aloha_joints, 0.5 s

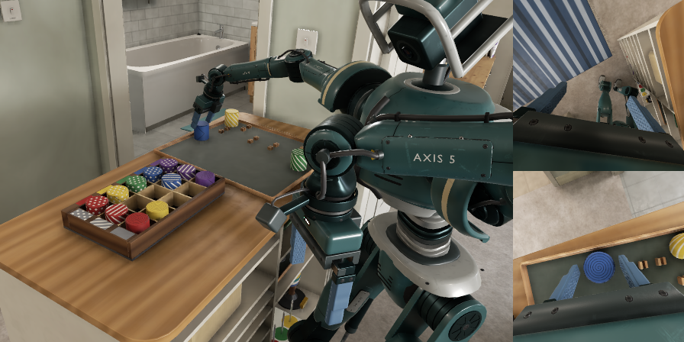R joints 48 92 -70 52 -80 51 14, 311 -812 71, 23 -31 -92, -80 -60 0, 72. L joints -28 128 38 120 121 -78 48, 370 259 252, 0 0 -100, 0 -100 0, 110. Torso joints 429. Base. Camera 609 661 659, -30 -84 -46, -95 31 6
[-0.488, 2.236, 0.667, 2.087, 2.113, -1.354, 0.830, 1.00, 0.838, 1.602, -1.227, 0.900, -1.397, 0.894, 0.236, 0.65, 0.429, 0.000, 0.000, 0.000]

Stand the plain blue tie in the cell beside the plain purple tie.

[-0.487, 2.235, 0.667, 2.087, 2.113, -1.354, 0.830, 1.00, 0.836, 1.602, -1.229, 0.901, -1.396, 0.891, 0.237, 0.44, 0.429, 0.000, 0.000, 0.000]
